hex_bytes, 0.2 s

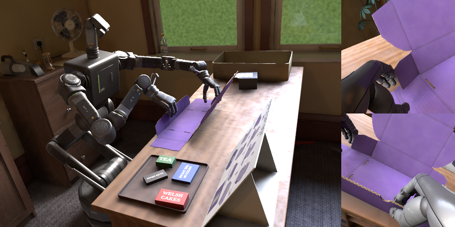R -62 614 1287, 15 97 21, 89 -4 -45, 0, tips 16 34 123, 21 45 124, 6 46 123, -12 47 121, -28 49 110. L 152 634 1431, -18 90 -40, -80 11 60, 47, tips 15 -16 124, 21 -78 125, 4 -78 125, -12 -78 122, -27 -80 109. Base. Camera 1446, -5 43 90, 99 12 0

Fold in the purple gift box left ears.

800800800800800800FFF8008008008008008008008008008008008008008008009238A37C780080080083E800800800800800800800800800800800800800800800800800800
